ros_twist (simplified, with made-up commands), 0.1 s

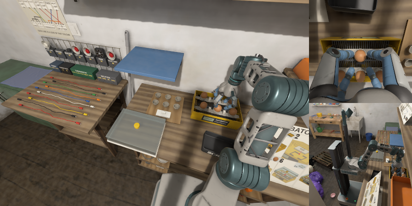R 610 -50 999, 0 0 -100, 70 71 0, 57, tips 0 -38 157, 38 0 158, 0 38 157, -38 0 157. Base. Head 18 48. Camera 14 187 1548, 64 21 -74, 31 -95 0

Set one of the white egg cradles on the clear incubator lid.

twist: {linear: {x: 0.003, y: -0.002, z: -0.145}, angular: {x: 0.08, y: 0.00, z: 0.01}}
gripper: {position: 0.058}
thumb: {thumb_x: 0.000, thumb_y: 0.000, thumb_z: 0.000}
index: {index_x: 0.000, index_y: 0.000, index_z: 0.000}
middle: {middle_x: 0.000, middle_y: 0.000, middle_z: 0.000}
ring: {ring_x: 0.000, ring_y: 0.000, ring_z: 0.000}
cmd_vel: {linear: {x: 0.000, y: 0.000}, angular: {z: 0.00}}
head: {pan: 0.00, tilt: 0.00}
